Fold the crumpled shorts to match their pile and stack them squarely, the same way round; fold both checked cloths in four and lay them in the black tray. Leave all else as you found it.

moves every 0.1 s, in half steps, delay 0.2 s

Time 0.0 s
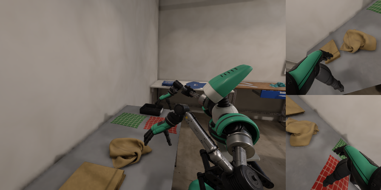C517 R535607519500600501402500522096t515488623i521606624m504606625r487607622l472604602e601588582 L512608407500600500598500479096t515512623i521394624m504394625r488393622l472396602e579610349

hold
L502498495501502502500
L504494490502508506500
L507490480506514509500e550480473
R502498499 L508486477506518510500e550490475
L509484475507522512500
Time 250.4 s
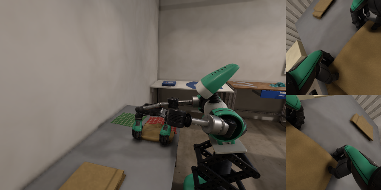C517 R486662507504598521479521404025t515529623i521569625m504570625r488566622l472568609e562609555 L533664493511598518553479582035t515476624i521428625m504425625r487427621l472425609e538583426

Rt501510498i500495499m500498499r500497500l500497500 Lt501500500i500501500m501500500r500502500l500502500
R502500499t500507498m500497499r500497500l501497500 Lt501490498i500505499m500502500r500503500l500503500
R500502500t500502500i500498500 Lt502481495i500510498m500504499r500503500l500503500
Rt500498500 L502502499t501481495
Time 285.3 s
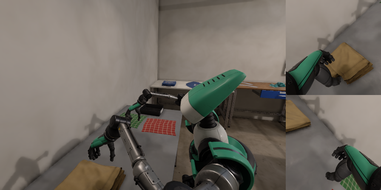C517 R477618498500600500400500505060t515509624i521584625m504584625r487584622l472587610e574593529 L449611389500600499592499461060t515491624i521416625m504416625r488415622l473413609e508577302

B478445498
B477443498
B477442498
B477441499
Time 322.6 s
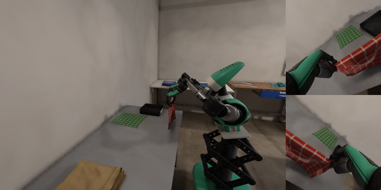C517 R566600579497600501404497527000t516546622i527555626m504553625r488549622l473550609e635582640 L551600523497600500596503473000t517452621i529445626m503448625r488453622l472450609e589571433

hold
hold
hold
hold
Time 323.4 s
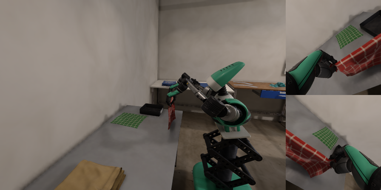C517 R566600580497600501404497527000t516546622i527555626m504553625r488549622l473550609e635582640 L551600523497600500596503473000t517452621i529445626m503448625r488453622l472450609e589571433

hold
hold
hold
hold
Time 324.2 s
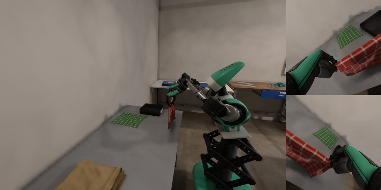C517 R566600580497600501404497527000t516546622i527555626m504553625r488549622l473550609e635582640 L551600523497600500596503473000t517452621i529445626m503448625r488453622l472450609e589571433

hold
hold
hold
hold
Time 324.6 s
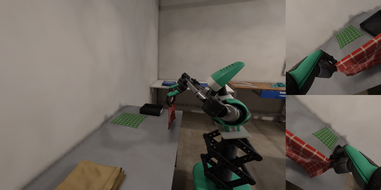C517 R566600580497600501404497527000t516546622i527555626m504553625r488549622l473550609e635582640 L551600523497600500596503473000t517452621i529445626m503448625r488453622l472450609e589571433

hold
R496508501 L496508501
R489518504 L490520502
R481530506500498500500 L481532506503498501500
R473536509 L474536506e494510502
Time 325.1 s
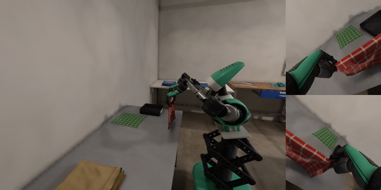C517 R566600580497600501404497527000t516546622i527555626m504553625r488549622l473550609e635582640 L550600523497600500596503473000t517452621i529445626m503448625r488453622l472450609e589571433

R469540508 L469538508e493510503
R465536510 L467536509e490508508
R463532509 L463534510
R463532510 L463532510
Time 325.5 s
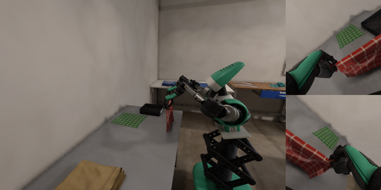C517 R561607581497600501404497526000t516546622i527555626m504553625r488549622l473550609e634586641 L546608524497600501597503474000t517452621i529445626m503448625r488453622l472450609e588573434

R463534510 L461532509
R461534511 L461532511
R461532511 L463532510
R465532510e492508497 L465534510
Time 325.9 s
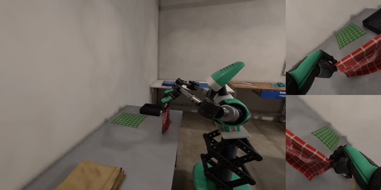C517 R554614583497600501403497526000t516546622i527555626m504553625r488549622l473550609e632589640 L538614526497600501597503474000t517452621i529445626m503448625r488453622l472450609e585575437

R465534510 L465534510
R465536510 L465534510
R465536510 L463532510
R465536510 L465536510e490506517
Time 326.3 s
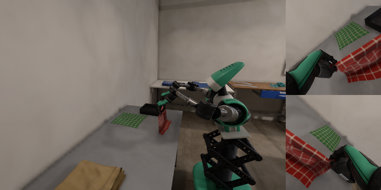C517 R546621585497600501404497526000t516546622i527555626m504553625r488549622l473550609e630591639 L531621528497600501597503474000t517452621i529445626m503448625r488453622l472450609e582578440

R465536510 L465536510
R465536510 L465534510
R467536509 L465536510
R465536510 L465536510
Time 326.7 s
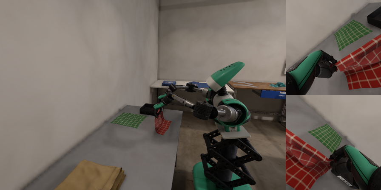C517 R539628587497600501403497526000t516546622i527555626m504553625r488549622l473550609e627594637 L523628530497600501597503474000t517452621i529445626m503448625r488453622l472450609e580580443

R465534510 L467536509
R465536510 L467534509
R467536509 L465534510
R467536509 L465534510
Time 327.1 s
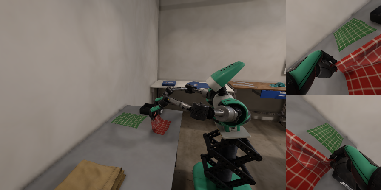C517 R532635589497600501403497526000t516546622i527555626m504553625r488549622l473550609e624597635 L516636532497600501597503474000t517452621i529445626m503448625r488453622l472450609e577584447

R473528507 L473530509
R481520506e493502492 L481522506
R491510504
L498502501
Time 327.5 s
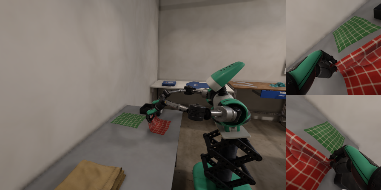C517 R525642591497600501403497526000t516546622i527555626m504553625r488549622l473550609e621600632 L509643534497600501597503474000t517452621i529445626m503448625r488453622l472450609e575587452

L502500499
hold
hold
hold
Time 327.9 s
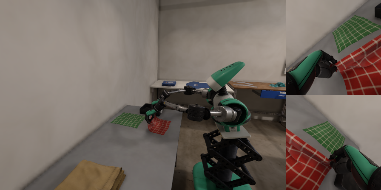C517 R524644591497600501403497526000t516546622i527555626m504553625r488549622l473550609e620600632 L508644535497600501597504474000t517452621i529445626m503448625r488453622l472450609e574588453

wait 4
R501500502500502500500 L493498503500504500500
R501498502500504500500 L486498508499506498500
R501500504499508498500 L477500513499508498500
R502500506499510498500 L474500517499510498500
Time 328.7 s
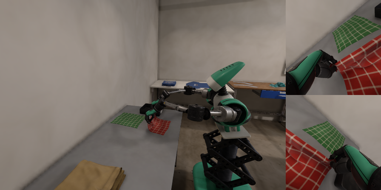C517 R524644591497600501404497526000t516546622i527555626m504553625r488549622l473550609e621600632 L508644535497600501596504474000t517452621i529445626m503448625r488453622l472450609e574588453

R502500506499514498500 L472498516499512498500
R503500503499514498500 L477498513499514498500
R503500501499514496500 L486500508499514496500
R506502500498512494500 L495502504498512494500e499498509
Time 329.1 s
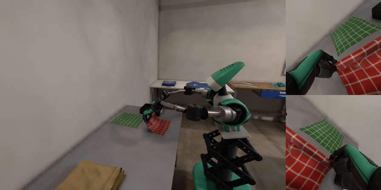C517 R524644592498600501406498533000t516546622i527555626m504553625r488549622l473550609e620600631 L503644537498600501594502467000t517452621i529445626m503448625r488453622l472450609e573590457

R515506494497508493500 L507504497497508493500
R524510490496502491500 L520508490496504491500
R527512487496500489500 L529512486496500491500
R529512486496500491500 L530514484496498491500
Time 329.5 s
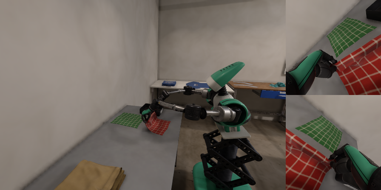C517 R525645592501600499409502541000t516546622i527555626m504553625r488549622l473550609e619600630 L501645538502600499591498459000t517452621i529445626m503448625r488453622l472450609e572590460

R529514486496500491500 L529516486494500491500
R530514488496500491500e507498506 L529516486494500491500
R528516489496500489500 L528516489496500491500
R528518489496500489500 L527518487496500491500
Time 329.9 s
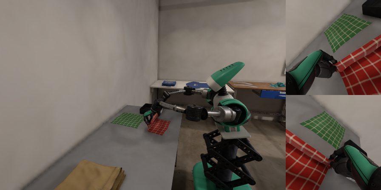C517 R531647589508600496409509541000t516546622i527555626m504553625r488549622l473550609e620601631 L507648535508600496591491459000t517452621i529445626m503448625r488453622l472450609e573590457

R527520487496500491500 L527520487496500489500
R525520488496500491500 L527520487496500489500
R525520488496500491500 L525520488496500491500
R526522490496500491500 L525520488496500491500
